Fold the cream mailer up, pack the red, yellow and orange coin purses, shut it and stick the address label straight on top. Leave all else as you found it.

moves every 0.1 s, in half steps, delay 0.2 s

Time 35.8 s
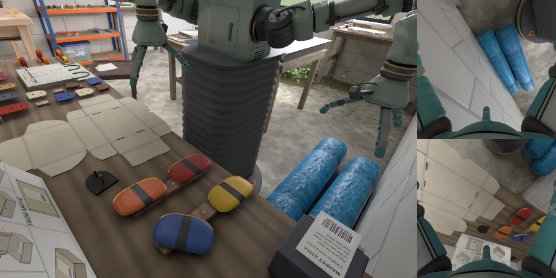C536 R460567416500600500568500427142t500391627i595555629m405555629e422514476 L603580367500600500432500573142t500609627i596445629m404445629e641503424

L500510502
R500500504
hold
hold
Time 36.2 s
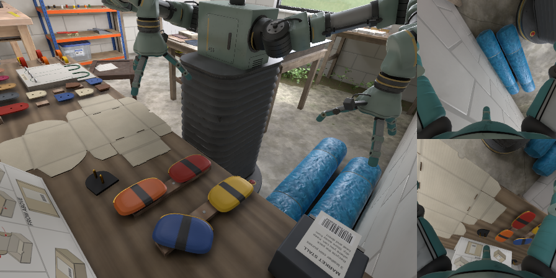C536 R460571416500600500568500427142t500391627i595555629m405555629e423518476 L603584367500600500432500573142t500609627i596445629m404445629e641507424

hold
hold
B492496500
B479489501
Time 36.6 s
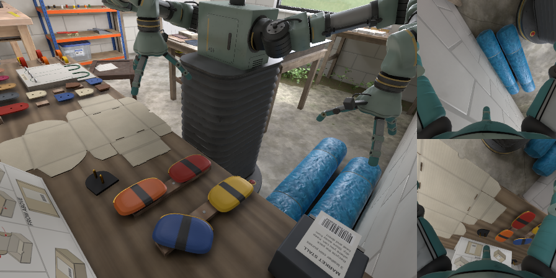C536 R460571416500600500568500427142t500391627i595555629m405555629e423518476 L603584367500600500432500573142t500609627i596445629m404445629e641507424

B466483502
B462480502
B467482502
B480489501
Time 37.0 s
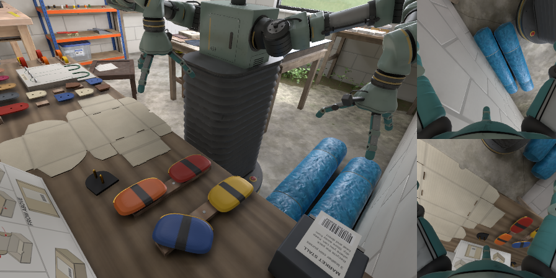C536 R465571429500600500569500427142t500391627i595555629m405555629e427518488 L608584380500600500431500573142t500609627i596445629m404445629e646507438

hold
hold
hold
hold
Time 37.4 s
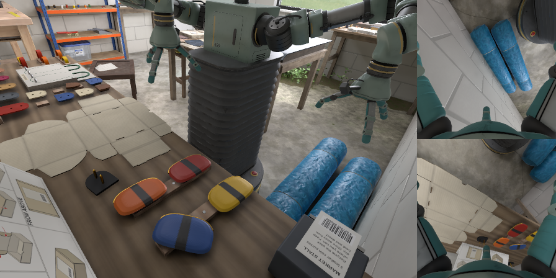C536 R466572433500600501569500427142t500391627i595555629m405555629e429518493 L610585384500600500431500573142t500609627i596445629m404445629e647508442

hold
hold
hold
hold
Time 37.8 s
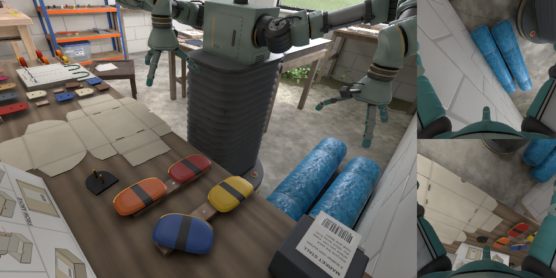C536 R467571434500600500569500427142t500391627i595555629m405555629e429518493 L610584385500600500431500573142t500609627i596445629m404445629e648507443

hold
hold
hold
R494498504498502500500t500501500i499500500m501500500 L500496504500492500500t500499501i499501501m501501501
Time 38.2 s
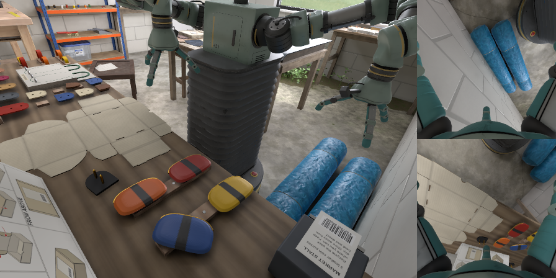C536 R466571433500600500569500427142t500391627i595555629m405555629e429518493 L610584385500600500431500573142t500609627i596445629m404445629e648507442

R458504503492512501500t500509508i491495506m509495506 L500496504500456500500t500491508i491505506m509505506
R416512503484524503500t500512510i489493508m511493508 L500498502500414500500t500488510i489507508m511507508
R382518505478534504500t500512510i489493508m511493508 L498498502500382500500t500489509i489506508m511506508e504514496
R374520506476536506500t500513509i490494508m510494508 L498496504500372498500t500487509i490506507m510506507
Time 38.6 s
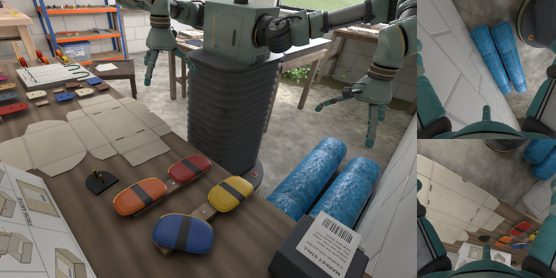C536 R457573433499600494562496421142t500400635i587550635m413550635e425520496 L610584385500600500412500547142t500599635i587450635m413450635e648508442

R376520506476536506500t500512508i489494509m511494509 L500496504500372498500t500488508i489506509m511506509
R380518503476534506500t500511507i490494508m510494508 L502498502500372498500t500489507i489506508m511506508e506518494
R380518503476534504500t500509505i489494506m511494506 L502498502498372500500t500491505i490506506m510506506
R378518502476536506500t500508503i489494503m511494503 L492498501500376500500t500492503i489507504m511507504
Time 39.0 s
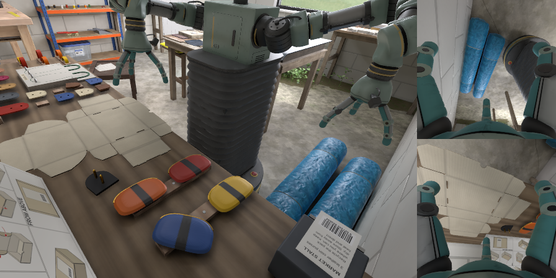C536 R435577433494598481543485411142t500414645i575543644m425543644e416526509 L610584385500600500405500469142t500586644i575456644m425456644e648510442

R376520504476536506500t500507501i495497501m505497501 L458498501502400502500t500493502i496503502m504502502
R376520504476536506500t500505500i496498500m504498500 L418498500506428506500t500494501i495503501m505503501
R376520504476536504500t500500499i496498501m504498501 L388498499509450507500t500500499i496502501m504502501e476542422
R378520502476536506500t500506503i482490504m518490504 L379498497509456509500t500496502i482510504m518510504
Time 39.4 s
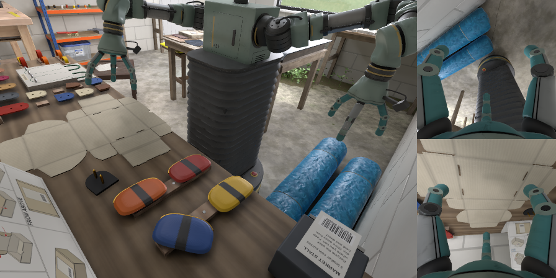C536 R415580433486595471526475407140t500423647i568539646m432539646e410533519 L604584385498600501435500424141t500577647i568461647m431460647e648513438

R380518501476534506500t500501501i497498501m503498501 L379498497509458511500t500499500i499500500m501500500
R382520503476534506500t500511502i489493502m511493502 L382498499509458511500t500489502i488507502m511507502
R388524501476532506500t500499499i508505498m492505498 L382500501509458511500t500500498i507496497m493496497
R395534496480528506500 L380500499509458509500t500502499
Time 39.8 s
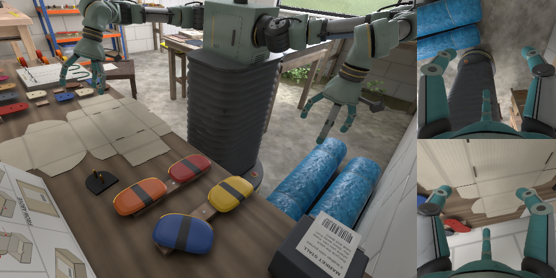C536 R393584432477589461506462408122t500427648i558534649m442534649e407540525 L582584384491599506458502409124t500573648i559466649m440466649e643522424

R417552486486518503500t500495498 L379498497507458509500
R440562479t500498499 L381498497509456509500
R469550482 L381498497509456511500
L382498499509456511500
